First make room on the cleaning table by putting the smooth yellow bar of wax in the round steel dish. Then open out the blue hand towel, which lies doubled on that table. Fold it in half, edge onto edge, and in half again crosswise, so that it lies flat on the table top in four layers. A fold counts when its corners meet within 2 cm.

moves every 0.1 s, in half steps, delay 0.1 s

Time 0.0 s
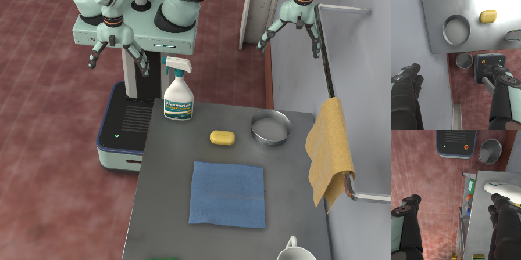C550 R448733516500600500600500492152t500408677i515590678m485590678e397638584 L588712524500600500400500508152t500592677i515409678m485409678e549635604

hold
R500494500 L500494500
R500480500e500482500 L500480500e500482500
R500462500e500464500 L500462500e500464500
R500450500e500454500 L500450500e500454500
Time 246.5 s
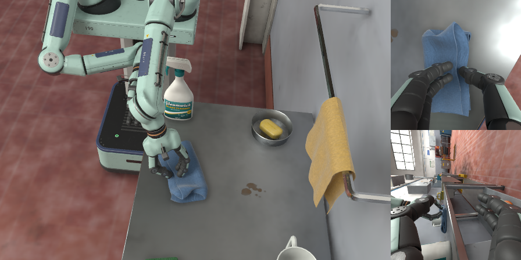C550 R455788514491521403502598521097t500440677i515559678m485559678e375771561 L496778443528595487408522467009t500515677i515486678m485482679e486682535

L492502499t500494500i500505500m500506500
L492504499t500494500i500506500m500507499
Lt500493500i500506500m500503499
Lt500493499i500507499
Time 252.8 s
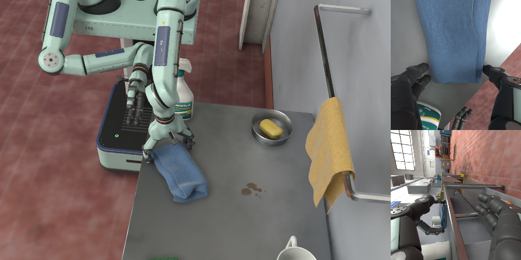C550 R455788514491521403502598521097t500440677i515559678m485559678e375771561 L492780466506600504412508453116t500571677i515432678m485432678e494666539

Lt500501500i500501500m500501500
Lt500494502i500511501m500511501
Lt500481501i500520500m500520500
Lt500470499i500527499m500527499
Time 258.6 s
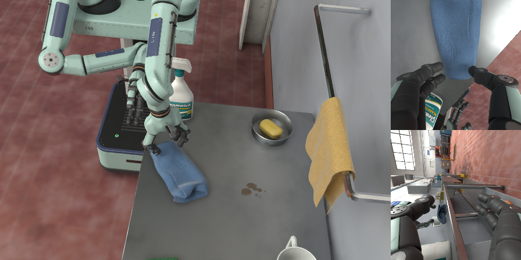C550 R455788514491521403502598521097t500440677i515559678m485559678e375771561 L491766461512599507415514450053t500540676i515464678m485465678e491667540

L500510500t500496500i500502500m500501500
L498524499t500501501i500496501m500495501
L498534499
L501534498
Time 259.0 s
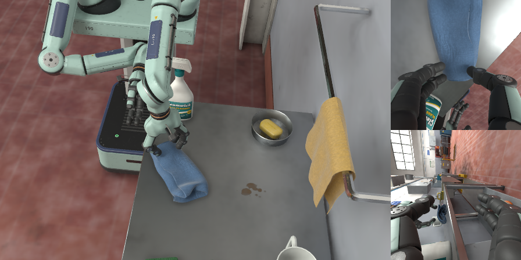C550 R455788514491521403502598521097t500440677i515559678m485559678e375771561 L491771461512599507414514450048t500537676i515466678m485466678e490669539

L502528501
L500524500i500499500
L500520500
L500520500
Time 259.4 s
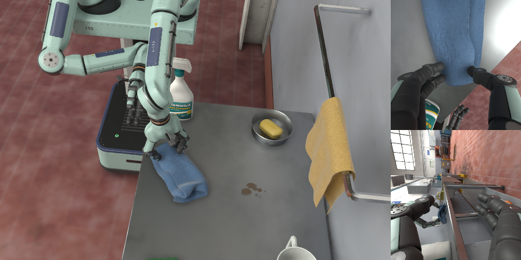C550 R455788514491521403502598521097t500440677i515559678m485559678e375771561 L491776461512599507414514450049t500537676i515465678m485465678e490672537

L500514500
L500508500
hold
hold
L503504503500500500500t500504501i500498500m500497500
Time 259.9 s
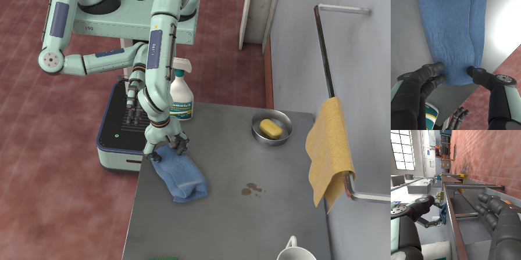C550 R455788514491521403502598521097t500440677i515559678m485559678e375771561 L491777461511599507414513450048t500536676i515465678m485465678e490672537

L507504505499500502500t500509501i500494500m500493500
L510504507499500502500t500514501i500491500m500488500
L512504507499500502500t500518500i500488500m500485500
L510504507499500502500t500520500i500486500m500482500
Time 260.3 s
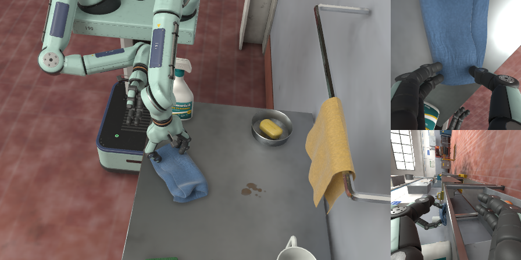C550 R455788514491521403502598520097t500440677i515559678m485559678e375771561 L493777462510599506414511450064t500544676i515458678m485457678e492670538

L510506507498500504500t500518500i500486500m500486500
L508504506498500504500t500513500i500495500m500498500
L508504506499500502500i500501500m500504500
L505504504t500504500
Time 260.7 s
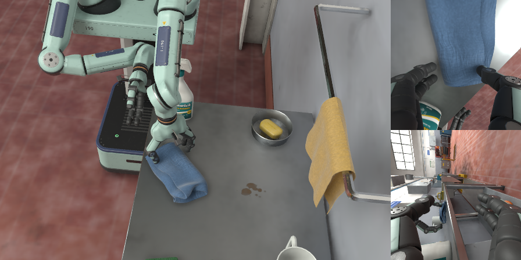C550 R455788514491521403502598520097t500440677i515559678m485559678e375771561 L495778463507600504414508449090t500560676i515447678m485446678e494667539

Lt500501500
Lt500498500
Lt500496500
Lt500495501
Lt500494501
Lt500494501
Lt500494500
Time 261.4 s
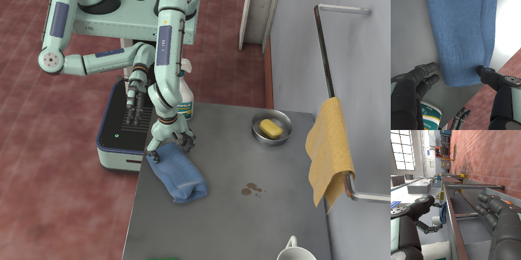C550 R455788514491521403502598521097t500440677i515559678m485559678e375771561 L494778463507600504414508449083t500554677i515449678m485449678e494667539

Lt500495500
Lt500496500
Lt500497500
hold
L504488502500508500500
L504466502502518501500
L505456498502528501500e518480508
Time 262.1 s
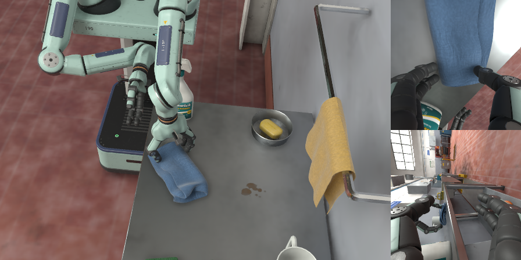C550 R455788514491521403502598521097t500440677i515559678m485559678e375771561 L495776463507600503412507453079t500551676i515449678m485449678e496665540

L506466492502534501500t500501500
L509480489502538501500
L509490489502538501500
L509494489501538503500t500501500
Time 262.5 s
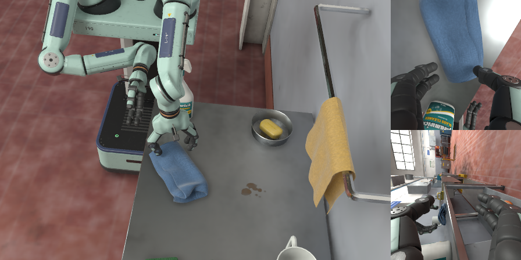C550 R455788514491521403502598521097t500440677i515559678m485559678e375771561 L496770461507600503403507476079t500551677i515449678m485449678e499664540

L512498488499538502500
L510498487499538502500
L512500488501538503500
L510500487501538503500
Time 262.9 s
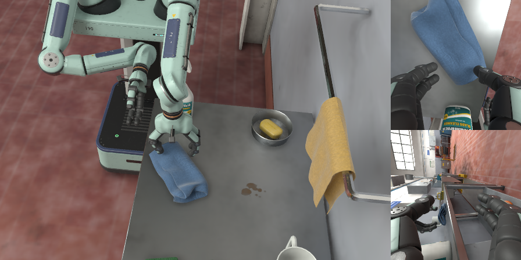C550 R455788514491521403502598521097t500440677i515559678m485559678e375771561 L498769459506600501400506503080t500551676i515449678m485449678e503665539

L512502488501536503500
L512500488501536503500
L512500488499538502500
L510500487499538502500
